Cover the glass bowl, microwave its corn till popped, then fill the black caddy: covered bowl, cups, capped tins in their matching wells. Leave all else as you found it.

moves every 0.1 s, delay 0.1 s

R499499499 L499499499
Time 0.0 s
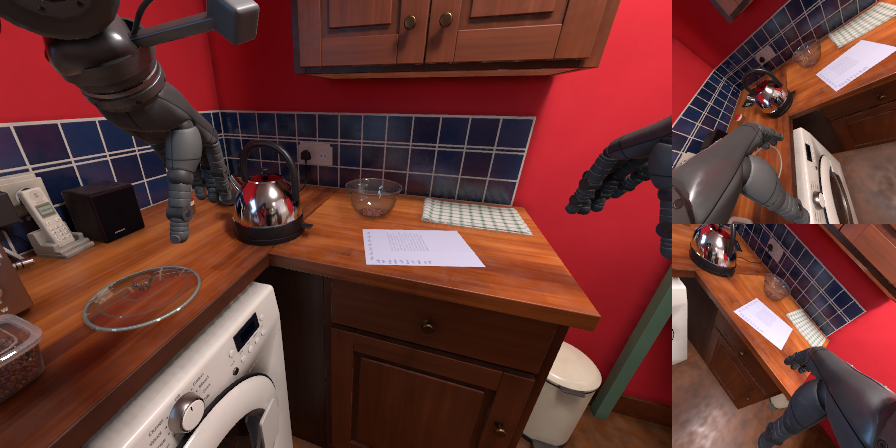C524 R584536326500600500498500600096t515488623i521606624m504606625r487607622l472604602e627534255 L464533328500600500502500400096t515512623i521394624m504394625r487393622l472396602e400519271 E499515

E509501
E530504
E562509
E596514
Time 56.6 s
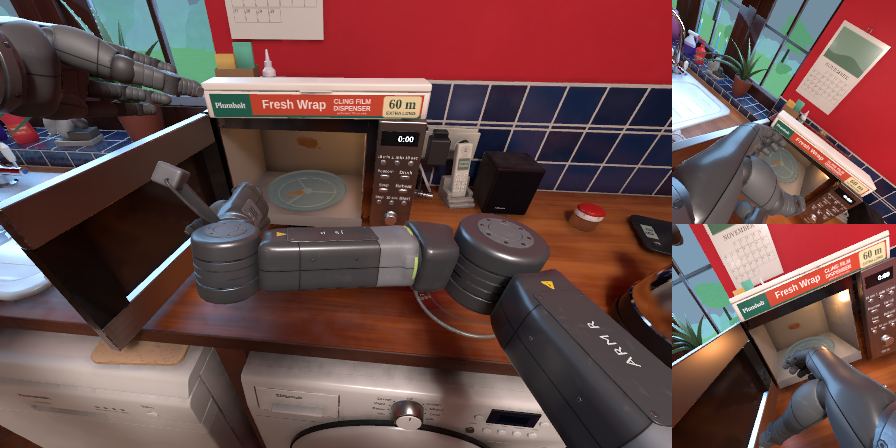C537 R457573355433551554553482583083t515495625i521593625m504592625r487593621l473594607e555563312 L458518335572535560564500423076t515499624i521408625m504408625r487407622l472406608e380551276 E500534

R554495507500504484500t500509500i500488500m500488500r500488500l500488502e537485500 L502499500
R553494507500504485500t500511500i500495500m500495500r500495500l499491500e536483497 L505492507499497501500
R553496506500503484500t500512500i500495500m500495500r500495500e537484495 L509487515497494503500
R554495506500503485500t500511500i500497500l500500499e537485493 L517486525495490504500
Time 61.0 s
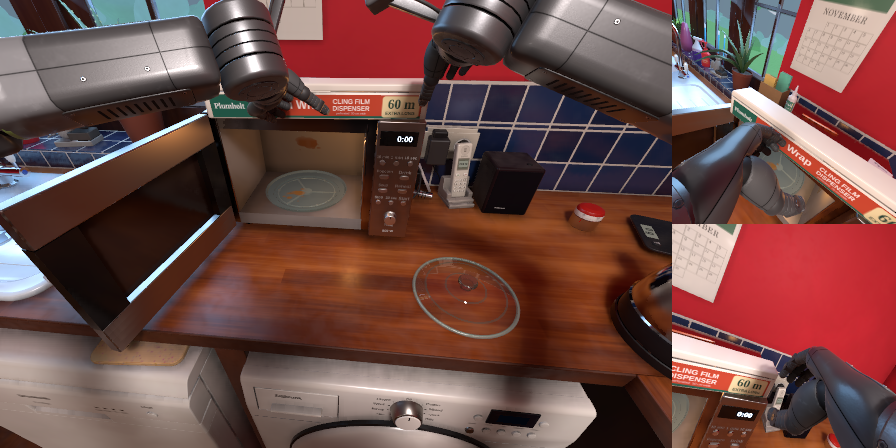C537 R545527380503581558535444575046t515516625i521577625m504577625r488578621l472579609e600529294 L488536384554556563576500435076t515499624i521408625m504408625r487407622l472406608e416521296 E500534

R535533518500502492500 L502499514
R528544513500502494500 L501498508
R521549509501501495500e516522496 L499497499
R516551506501501496500 L497495482e492492492
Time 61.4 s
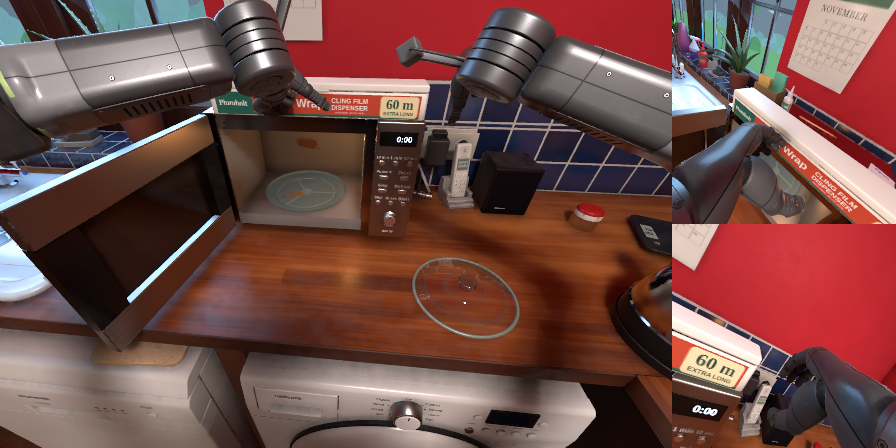C537 R559543387513580558531441575046t515516625i521577625m504577625r488578621l472579609e606538292 L488536388554556563576500435076t515499624i521408625m504408625r487407622l472406608e417522297 E500534

R516551505500501496500 L495493468
R515548505500501496500 L495492466
R514545505500501496500 L496495474
R510535505 L498498486
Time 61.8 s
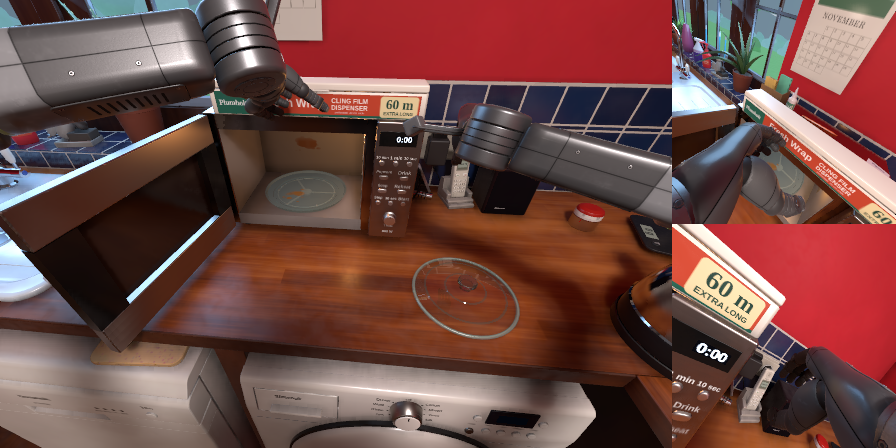C537 R566564390519579558528439574046t515516625i521577625m504577625r488578621l472579609e611548292 L487534378554556563576500435076t515499624i521408625m504408625r487407622l472406608e412519293 E500534

R507524503500500498500e502510500
R504512501500500499500e502503499 L500499499
Re500499500 Le500499499
hold
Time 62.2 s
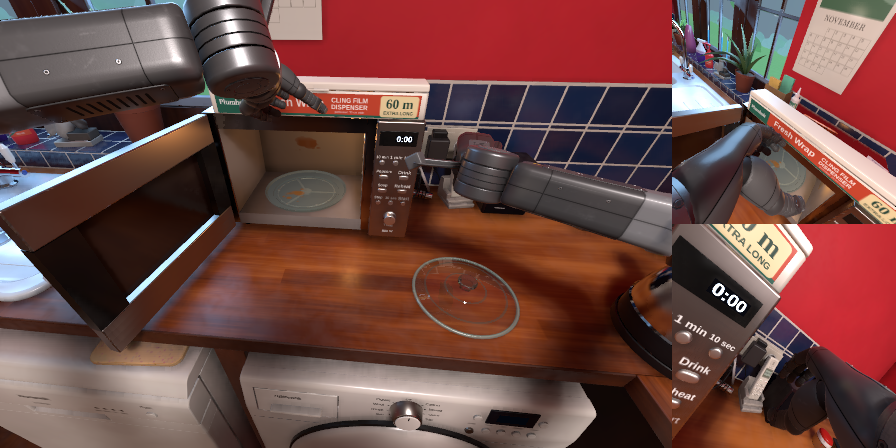C537 R569572391521579558527438574046t515516625i521577625m504577625r488578621l472579609e611550291 L487533375554556563576500435076t515499624i521408625m504408625r487407622l472406608e411518292 E500534

hold
hold
hold
R498499500 L498499500
